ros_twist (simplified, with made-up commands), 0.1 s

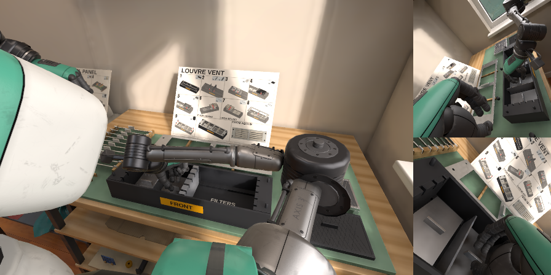R 479 -48 55, 6 -15 -99, 99 -9 8, 18, tips 15 29 124, 24 61 126, 7 62 125, -10 40 63, -21 39 57. L 514 202 266, 5 -20 -98, -26 94 -20, 14, tips 15 -32 124, 24 -61 126, 7 -61 125, -10 -40 66, -21 -39 59. Base. Camera 24 -216 499, 84 12 -52, 14 -99 -1

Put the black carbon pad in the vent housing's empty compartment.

right_twist: {linear: {x: 0.004, y: -0.020, z: 0.160}, angular: {x: 0.00, y: 0.00, z: 0.00}}
right_gripper: {position: 0.015}
right_thumb: {thumb_x: 0.000, thumb_y: 0.000, thumb_z: 0.000}
right_index: {index_x: 0.000, index_y: 0.000, index_z: 0.000}
right_middle: {middle_x: 0.000, middle_y: 0.000, middle_z: 0.000}
right_ring: {ring_x: 0.000, ring_y: -0.001, ring_z: 0.009}
right_little: {little_x: 0.000, little_y: 0.000, little_z: 0.000}
left_twist: {linear: {x: 0.000, y: 0.000, z: 0.000}, angular: {x: 0.00, y: 0.00, z: 0.00}}
left_gripper: {position: 0.014}
left_thumb: {thumb_x: 0.000, thumb_y: 0.000, thumb_z: 0.000}
left_index: {index_x: 0.000, index_y: 0.000, index_z: 0.000}
left_middle: {middle_x: 0.000, middle_y: 0.000, middle_z: 0.000}
left_ring: {ring_x: 0.000, ring_y: 0.000, ring_z: 0.000}
left_little: {little_x: 0.000, little_y: 0.000, little_z: 0.000}
cmd_vel: {linear: {x: 0.000, y: 0.000}, angular: {z: 0.00}}
